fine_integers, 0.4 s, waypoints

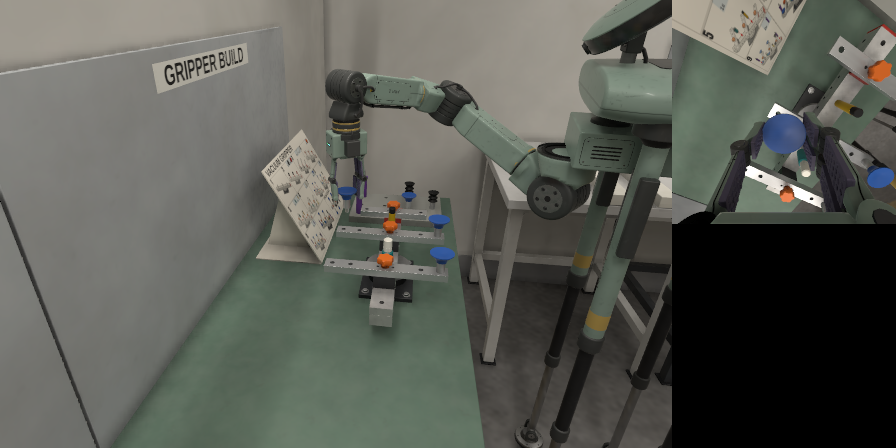R 708 174 239, -1 0 -100, -76 -65 1, 47. Base. Camera 389 1102 644, 31 -84 -45, -94 -35 -1
70784,17406,23887,28460,-13210,-58,4689,0,0,0

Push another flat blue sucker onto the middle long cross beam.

71171,18781,21088,28520,-13239,22,3615,0,1,-1
